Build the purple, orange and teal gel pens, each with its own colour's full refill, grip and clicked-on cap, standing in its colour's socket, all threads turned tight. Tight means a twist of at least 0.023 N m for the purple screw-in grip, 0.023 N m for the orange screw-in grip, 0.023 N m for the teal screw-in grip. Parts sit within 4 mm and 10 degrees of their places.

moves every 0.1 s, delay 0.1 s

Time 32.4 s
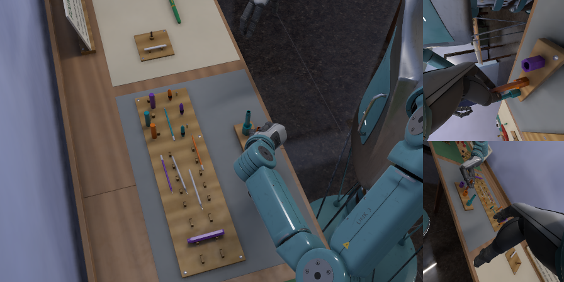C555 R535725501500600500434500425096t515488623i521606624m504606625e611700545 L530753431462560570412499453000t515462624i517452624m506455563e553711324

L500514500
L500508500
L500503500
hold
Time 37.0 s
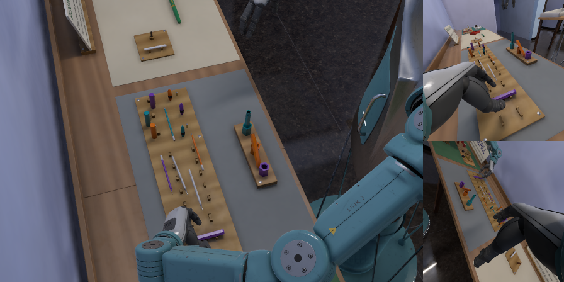C555 R535725501500600500434500425096t515488623i521606624m504606625e611700545 L495763369550585514528500404025t515481624i515426626m506457574e540698326

hold
L504498508501506503500
L510496517503512506500
L515493527505518509500
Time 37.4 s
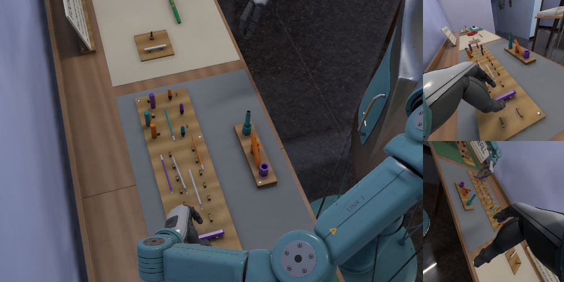C555 R535725501500600500434500425096t515488623i521606624m504606625e611700545 L497763371548587512522502402025t515481624i515426626m506457574e540698326

L519491533506523510500
L522490537507527512500
L523490539507528512500
L524489540507528512500e494500509
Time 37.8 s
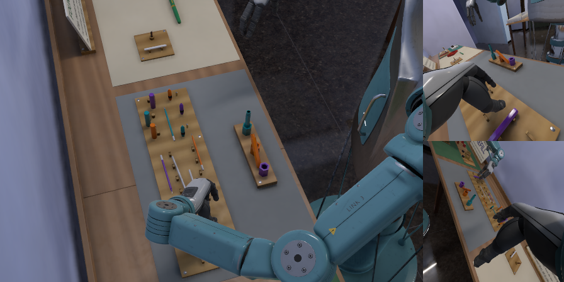C555 R535725501500600500434500425096t515488623i521606624m504606625e611700545 L504760385536593505486511402025t515481624i515426626m506457574e540699326

L524489539507528513500e492499511
L524490539507528513500
L523490539507528512500
L524490538507528512500
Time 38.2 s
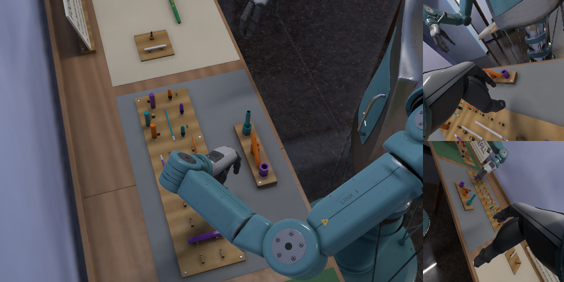C555 R535725501500600500434500425096t515488623i521606624m504606625e611700545 L514755401520598503445513417025t515481624i515426626m506457574e537699331

L524490538508528512500
L524490538508528512500
L523491537507527512500
L520494534506524511500e490499527
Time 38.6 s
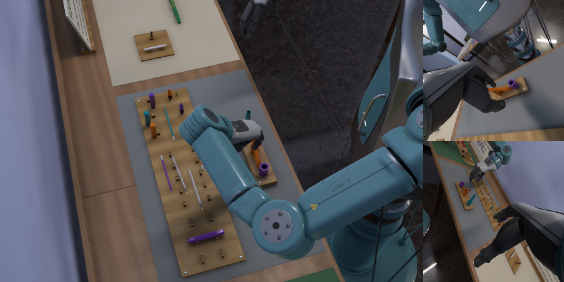C555 R535725501500600500434500425096t515488623i521606624m504606625e611700545 L524751418504600509415508448025t515481624i515426626m506457574e533701341

L517499528505520509500
L510506517503513506500
L505512507502506503500
L502509502
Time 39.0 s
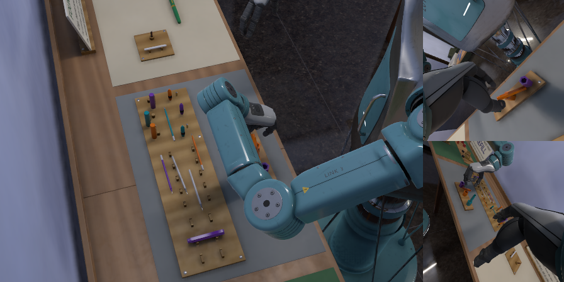C555 R535725501500600500434500425096t515488623i521606624m504606625e611700545 L529752428495599515404499472025t515481624i515426626m506457574e530701351

hold
hold
hold
L499507499500500499500t500495500i500505500
L499513499
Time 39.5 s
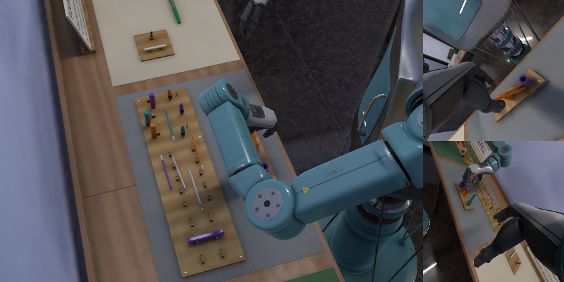C555 R535725501500600500434500425096t515488623i521606624m504606625e611700545 L529754428495599516404499472024t515481624i515426626m506457574e531702352

L500514499i500505500
L500513500t500496500i500506500
L500511500t500497500
L500508500t500496500i500506500
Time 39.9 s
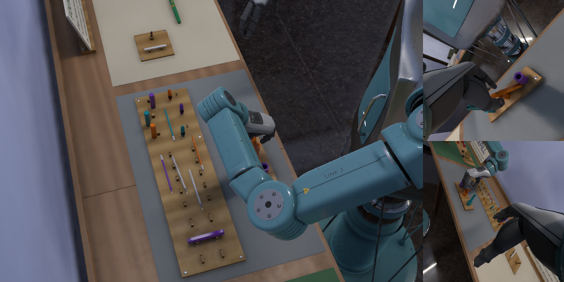C555 R535725501500600500434500425096t515488623i521606624m504606625e611700545 L529760428496599516404500472016t516475624i516433626m506457574e532705352

Lt500496500i500506500
Lt499496500i500506500
Lt499496500i500506500
Lt500496500i501506500
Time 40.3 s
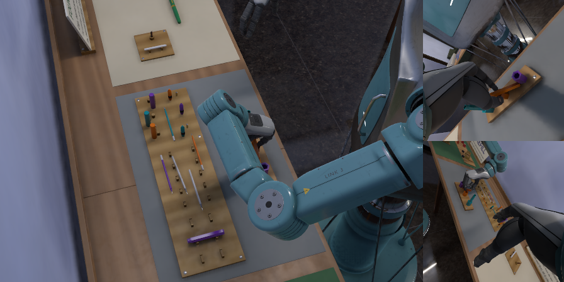C555 R535725501500600500434500425096t515488623i521606624m504606625e611700545 L529761428496599516404500472008t515471624i516440626m506457574e532705353

Lt500496500i501506500
Lt500496500i501505500
Lt500497499i500505498
Lt501493498i501508497m500500498
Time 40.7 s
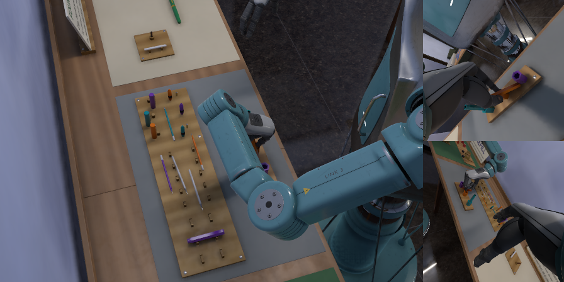C555 R535725501500600500434500425096t515488623i521606624m504606625e611700545 L529761428496599516404500472004t515469625i516443627m506457574e532705353

Lt501489496i502511495m500500497
Lm500500497
L500499500t501488497i501510497m500500497
L500489499501500500500m500500497
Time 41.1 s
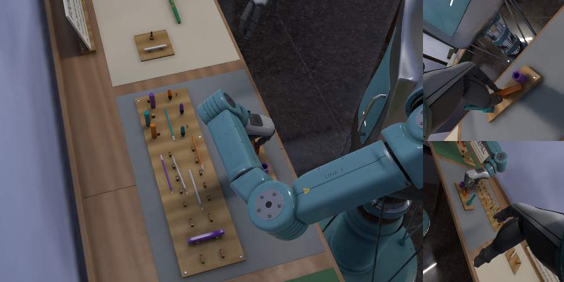C555 R535725501500600500434500425096t515488623i521606624m504606625e611700545 L529761428495599516404500472002t515468624i517446625m506457571e532705353

L500478499504499502500t502489497m500500497
L498473498513496506500
L497472496522493509500m500500497
L496472495528492512500
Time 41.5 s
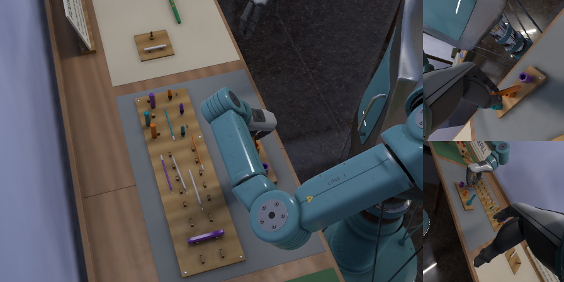C555 R535725501500600500434500425096t515488623i521606624m504606625e611700545 L528752428489595528405498468001t514467624i516445626m506457568e533704347

L496473495530492513500
L497476496529492513500i502510496m500500497e529499454
L499481497527492512500e529499462
L502491499521494509500
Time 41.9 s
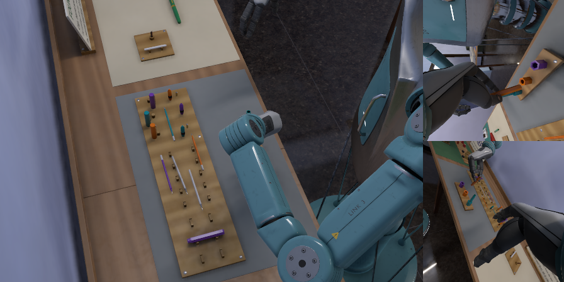C555 R535725501500600500434500425096t515488623i521606624m504606625e611700545 L526740427467572561410497456002t514468624i516446626m506456565e543704326

L505502501515496506500t503489497m500499498
L508512503509497504500
L511517503506498502500
L512520503
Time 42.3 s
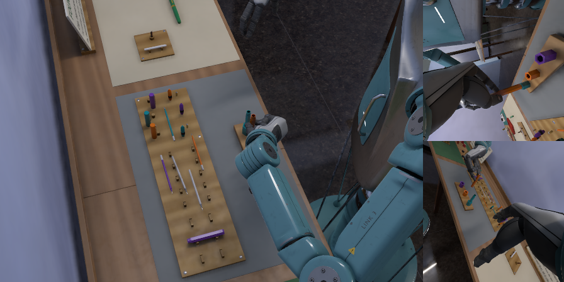C555 R535725501500600500434500425096t515488623i521606624m504606625e611700545 L528741428458556572413498450002t515468624i517446625m506455563e552706318

L510519503501500501500
L506512502
L503504501500500500500
L501501500
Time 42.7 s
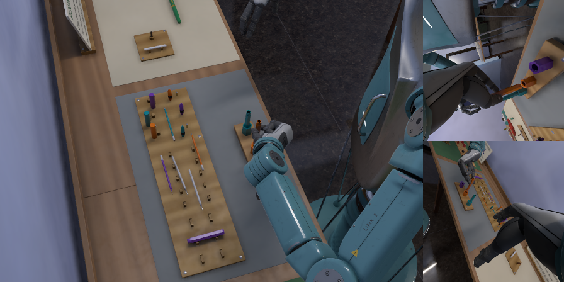C555 R535725501500600500434500425096t515488623i521606624m504606625e611700545 L532747429457554573413498450002t515468624i517446625m506455563e556709319

hold
hold
L500501500501498500500
L500502500502495499500
L500502500502494499500
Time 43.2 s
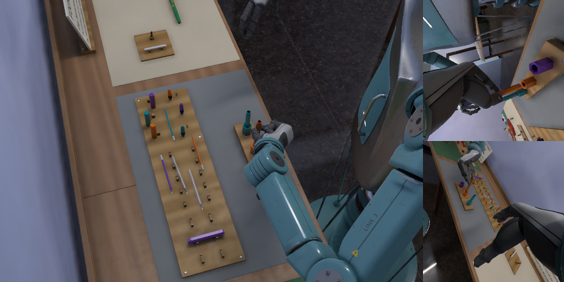C555 R535725501500600500434500425096t515488623i521606624m504606625e611700545 L532747429456553572414499449002t515468624i517446625m506455563e556710318

L500502501502494499500
L500504501502494499500
L500505501501495500500
L500507500
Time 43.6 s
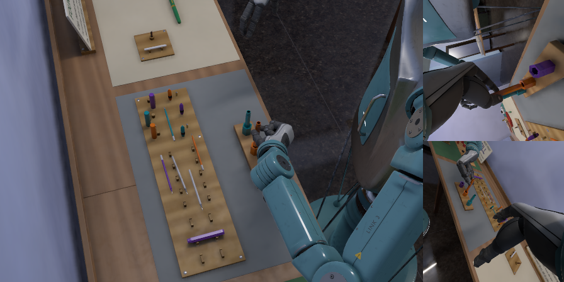C555 R535725501500600500434500425096t515488623i521606624m504606625e611700545 L532749429451552570419502441002t515468624i517446625m506455563e559710317

L500508500
L500512500
L500515500
L500515500
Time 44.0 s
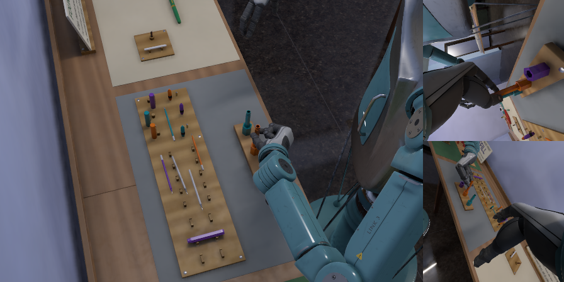C555 R535725501500600500434500425096t515488623i521606624m504606625e611700545 L532752430449552569420502440002t515468624i517446625m506455563e560712318

L501512500
hold
L500502499
hold
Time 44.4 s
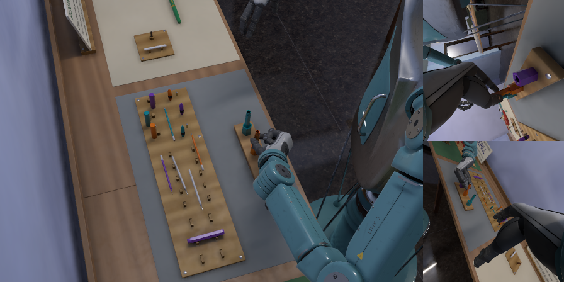C555 R535725501500600500434500425096t515488623i521606624m504606625e611700545 L532757430449552569420502440002t515468624i517446625m506455563e561714319

hold
Lt502491498i501507498
Lt500497499i500502499
Lt500501500i500499500
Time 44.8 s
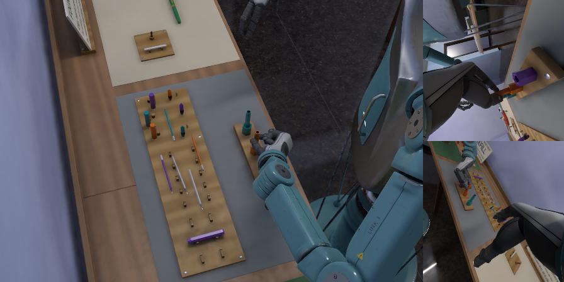C555 R535725501500600500434500425096t515488623i521606624m504606625e611700545 L532757429449552569420502440002t516468624i517446626m506455563e562714319

Lt500502500
Lt500502500i500498500
Lt500502500i500498500
Lt500505500i499493500m500500502
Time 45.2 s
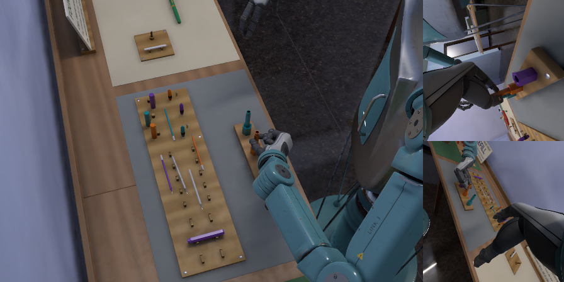C555 R535725501500600500434500425096t515488623i521606624m504606625e611700545 L532757429449552569420502440005t515470624i517444626m506455563e562714319

Lt500510500i499486500
Lt500512500i499484500m500501507
Lt500508500m500501504
Lt500502500m500501508
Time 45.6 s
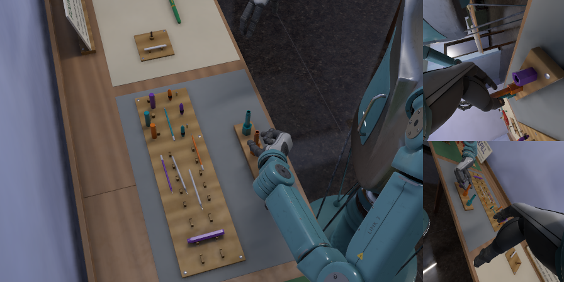C555 R535725501500600500434500425096t515488623i521606624m504606625e611700545 L532757429449552569420502440020t515479624i516432626m506456565e561714319

Lm500500506
hold
hold
hold
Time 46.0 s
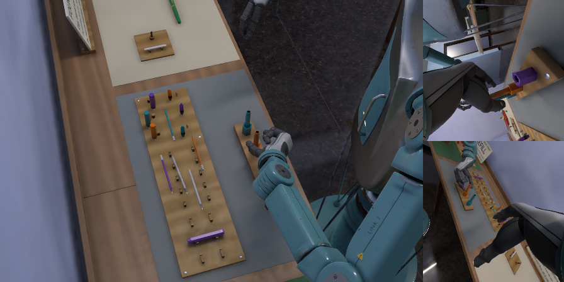C555 R535725501500600500434500425096t515488623i521606624m504606625e611700545 L532757429449552569420502440024t515481624i515426626m506457573e561714319

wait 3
L500498500
L501488498
L502476496
L503468494500499499500
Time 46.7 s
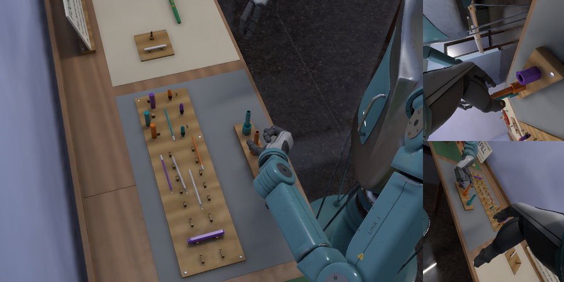C555 R535725501500600500434500425096t515488623i521606624m504606625e611700545 L532754429449552569420502440024t515481624i515426626m506456574e561713318

L501467491500498496500
L494479484497494489500
L485494476494489481500
L479503470492486476500
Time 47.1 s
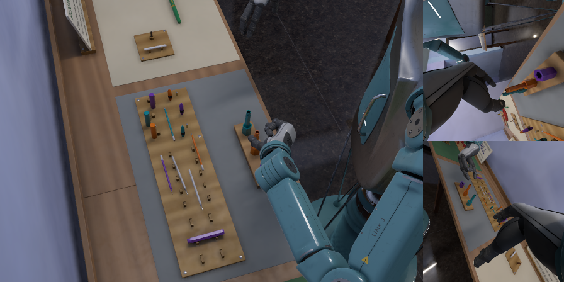C555 R535725501500600500434500425096t515488623i521606624m504606625e611700545 L531744423451560564425508434024t515481624i515426626m506456574e559706313

L476507468491485474500e495481491
L475508467491485473500
L474509467491484473500
L474509467490484473500
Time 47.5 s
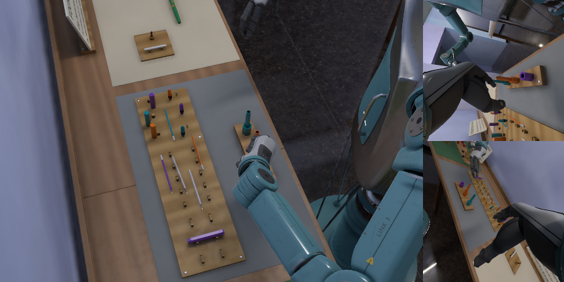C555 R535725501500600500434500425096t515488623i521606624m504606625e611700545 L521747409467583545448524418024t515481624i515426626m506456574e558698309

L474509467490484473500
L474509466490484473500
L474510466490484473500
L474511466491485473500
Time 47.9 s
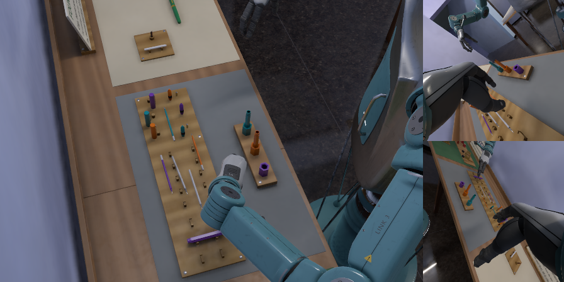C555 R535725501500600500434500425096t515488623i521606624m504606625e611700545 L511752393495596527480526406024t515481624i515426626m506456574e555695309

L474511466491485473500
L474511466490484474500
L474512466490484474500
L476513469491486476500
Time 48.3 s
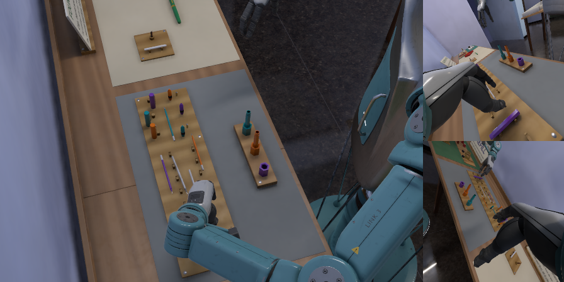C555 R535725501500600500434500425096t515488623i521606624m504606625e611700545 L502756378529594517511515402024t515481624i515426626m506456574e549696314

L480515474492488480500
L487517483494492487500
L494517492
L498511497499499499500
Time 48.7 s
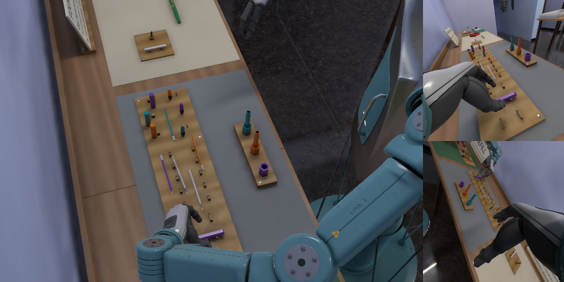C555 R535725501500600500434500425096t515488623i521606624m504606625e611700545 L496762369550585515527501404024t515481624i515426626m506456574e541699325

L500505499499500500500
L500501500
hold
hold
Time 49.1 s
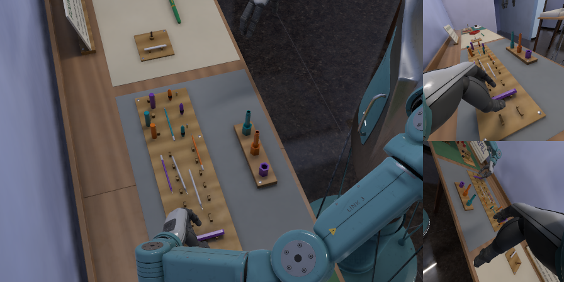C555 R535725501500600500434500425096t515488623i521606624m504606625e611700545 L495764369550585514527500404024t515481624i515426626m506456574e540700327

hold
L500506500t500494500i500506500
L500512500
L500514500i500506500
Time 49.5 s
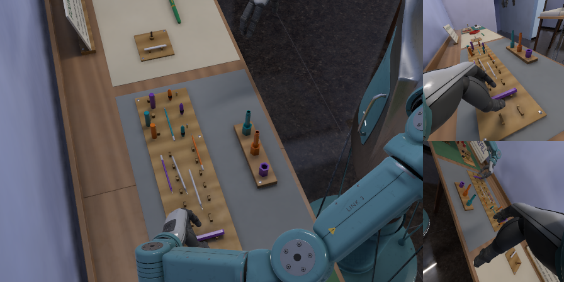C555 R535725501500600500434500425096t515488623i521606624m504606625e611700545 L495766369550585514527500404021t515478625i515428626m506456574e540700328

L500512500t500495500i500506500
L500510500500500501500t500496500i500506500
L500507500t500496500i500506500
L500504500t500495500i500506500
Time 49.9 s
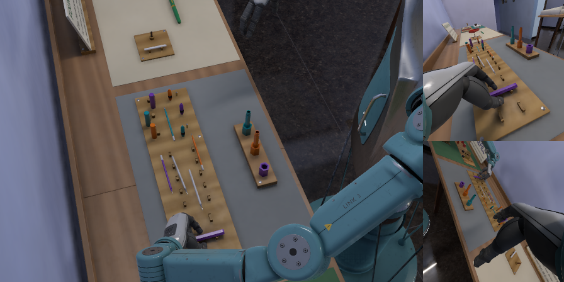C555 R535725501500600500434500425096t515488623i521606624m504606625e611700545 L495771369550586515527500404011t515472625i516436626m506456574e539702331

Lt500495500i501506500
Lt500495500i501507500
Lt500495500i500502500
Lt500495500i500501499
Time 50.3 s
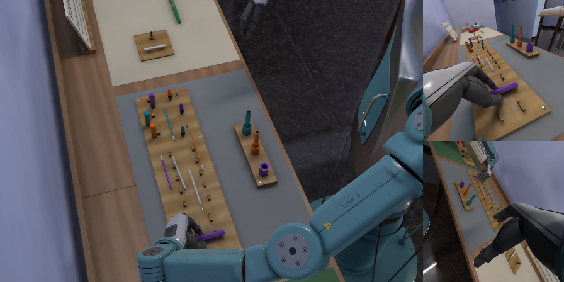C555 R535725501500600500434500425096t515488623i521606624m504606625e611700545 L495771369549586515527500404003t515467625i516441627m506456574e539703332

Lt500495500
Lt500498499i501507498
Lt500495498i501511498m500500499
Lt501491496i502515496m500500497
